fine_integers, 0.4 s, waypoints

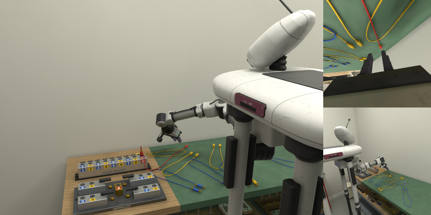R 894 102 96, 38 -53 -76, 82 58 1, 26. Base. Camera -588 589 774, 93 -24 -29, -26 -96 -2
89399,10177,9646,11445,21985,-4165,2560,0,0,0

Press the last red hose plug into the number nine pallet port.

92422,5972,6033,8641,21241,-4016,2560,2,-23,-1
